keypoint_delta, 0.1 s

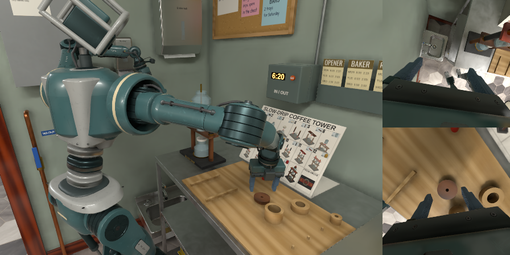R 251 494 718, 0 98 21, 100 0 -2, 71. L -237 219 1282, 29 95 8, 50 -8 -86, 110. Base. Camera 566, -1 33 94, 100 2 0

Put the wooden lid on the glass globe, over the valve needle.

R501508500 L500500500 B500500500
